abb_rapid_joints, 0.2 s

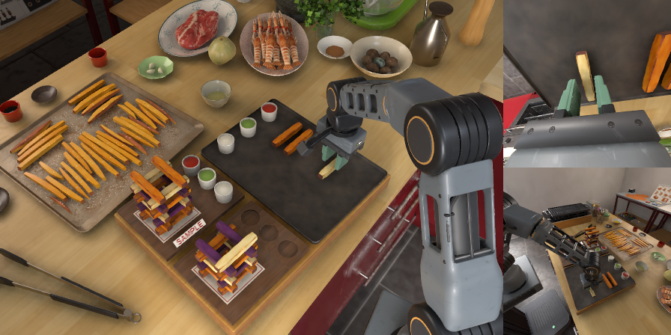R joints 45 28 101 1 51 -120, 386 -328 86, 1 0 -100, 96 -27 1, 26. Torso joints 535. Camera 196 384 930, 31 -54 -78, -87 -49 -1
MoveAbsJ [45.3,27.8,101.4,0.5,50.5,-119.8], vmax, fine, tool0;
g_MoveTo 26.4;
Set_torso [534.6];

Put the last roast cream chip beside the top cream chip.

MoveAbsJ [45.0,28.0,101.8,0.5,50.0,-119.5], vmax, fine, tool0;
